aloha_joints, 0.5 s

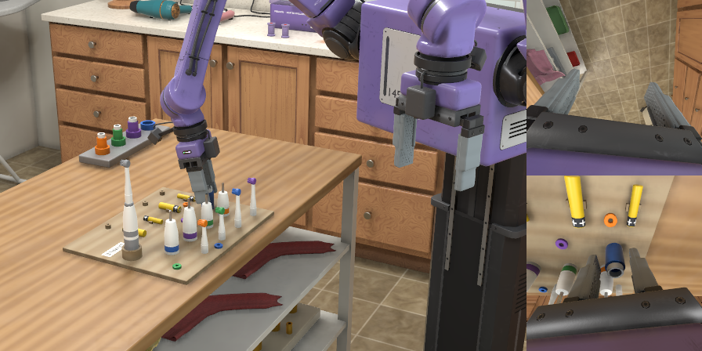R joints 142 26 -10 117 -7 -37 -128, 382 -338 46, -13 16 -98, -78 -63 0, 43. L joints 165 -3 -17 98 31 -82 5, 479 338 334, 0 0 -100, 0 100 0, 94. Torso joints 786. Base. Camera 1300 1019 742, -57 -73 -37, -79 62 0
[2.883, -0.057, -0.301, 1.705, 0.548, -1.431, 0.082, 1.00, 2.480, 0.461, -0.173, 2.042, -0.117, -0.639, -2.237, 0.46, 0.786, 0.000, 0.000, 0.000]

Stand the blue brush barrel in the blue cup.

[2.882, -0.057, -0.300, 1.703, 0.549, -1.431, 0.083, 1.00, 2.473, 0.463, -0.171, 2.039, -0.120, -0.635, -2.239, 0.20, 0.786, 0.000, 0.000, 0.000]
